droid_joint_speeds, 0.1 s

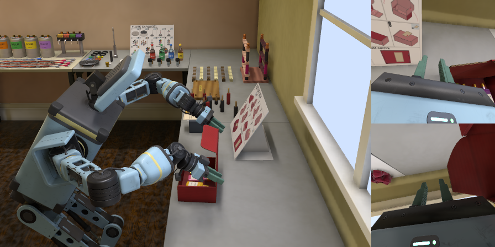R joints 136 53 -100 111 50 -53 63, 657 -225 182, 80 16 -57, -20 98 0, 30. L joints 136 50 -100 109 -129 52 62, 667 208 185, 80 -18 -57, -22 -97 0, 30. Torso joints 314. Base. Camera 645 -1529 1010, -8 91 -42, 100 8 -2

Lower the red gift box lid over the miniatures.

[-0.03, -0.02, 0.06, 0.26, -0.13, -0.22, 0.23, 0.73, -0.02, 0.02, 0.06, 0.23, -0.08, 0.13, 0.13, 0.73, 0.000, 0.000, 0.000, 0.00]
